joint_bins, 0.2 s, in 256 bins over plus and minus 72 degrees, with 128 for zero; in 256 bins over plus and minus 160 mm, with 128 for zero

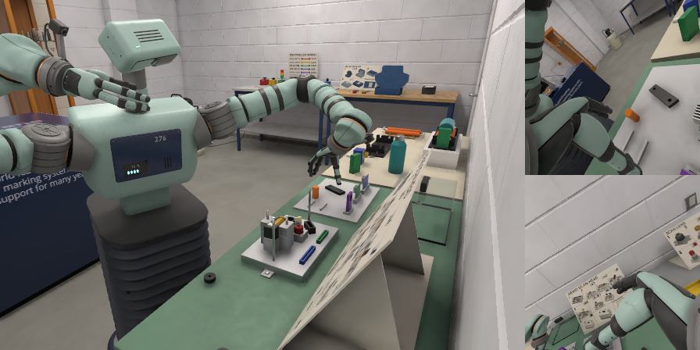R joints 84 82 -21 134 108 -66 143, 400 -75 399, 3 95 -30, 98 -8 -16, 81, tips 13 -10 103, 18 89 104, 3 90 105. L joints 107 98 -104 102 -115 141 -28, 358 446 105, -1 2 -100, 100 8 -1, 81, tips 13 11 103, 18 -89 104, 4 -90 106. Torso joints 185. Base. Camera 1022 -229 469, -78 52 -36, 56 83 -2

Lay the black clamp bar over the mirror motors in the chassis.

128 128 128 128 128 128 128 255 128 128 128 128 128 128 128 128 128 128 132 126 128 123 129 120 255 128 128 128 128 128 128 128 128 128 128 128 128 128
